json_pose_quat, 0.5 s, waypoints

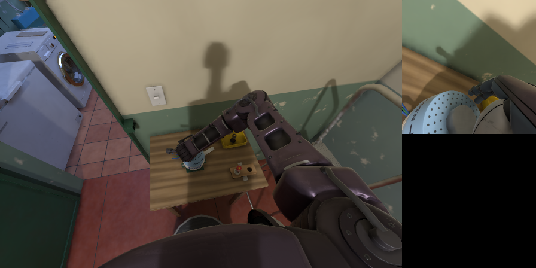R 461 -54 159, 0 0 -100, 89 -45 0, 81, tips 12 -10 103, 21 90 104, 2 87 106, -8 34 51, -18 34 46. Base. Head -13 56. Camera 121 -18 795, 55 -12 -82, -22 -98 0
{"arm": {"position": [0.461, -0.054, 0.159], "rotation": [0.001, -0.852, -0.524, 0.001], "gripper": 0.081, "thumb": [0.012, -0.010, 0.103], "index": [0.021, 0.090, 0.104], "middle": [0.002, 0.087, 0.106], "ring": [-0.008, 0.034, 0.051], "little": [-0.018, 0.034, 0.046]}, "base": [0.000, 0.000, 0.000], "head": [-0.223, 0.969]}

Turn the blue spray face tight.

{"arm": {"position": [0.453, -0.063, 0.192], "rotation": [0.008, -0.834, -0.550, -0.038], "thumb": [0.013, -0.011, 0.103], "index": [0.020, 0.090, 0.104], "middle": [0.005, 0.090, 0.105], "ring": [-0.008, 0.033, 0.055], "little": [-0.018, 0.032, 0.049]}, "base": [0.000, 0.000, 0.001], "head": [-0.221, 0.967]}
